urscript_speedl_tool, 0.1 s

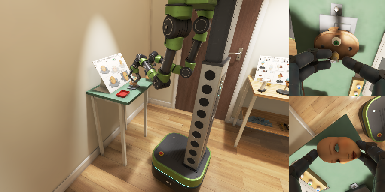R 52 534 1491, 1 100 0, 56 -1 -83, 71, tips 0 -45 145, 12 44 147, -12 43 147. L -87 526 1325, 0 100 0, -90 0 44, 17, tips 0 18 129, 12 -17 131, -12 -17 131. Base. Camera 1381, 1 46 89, 100 -1 0

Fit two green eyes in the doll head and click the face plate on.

speedl(in_tool([0.000, 0.000, 0.000, 0.00, 0.00, 0.00]), a=5) # right
rq_move(141) # right
set_thumb([0.000, 0.000, 0.000]) # right
set_index([0.000, 0.000, 0.000]) # right
set_middle([0.000, 0.000, 0.000]) # right
speedl(in_tool([0.000, 0.000, 0.005, 0.00, 0.00, 0.00]), a=5) # left
rq_move(223) # left
set_thumb([0.000, -0.021, 0.000]) # left
set_index([0.000, 0.000, 0.000]) # left
set_middle([0.000, 0.020, 0.000]) # left
set_base([0.000, 0.000, 0.00])
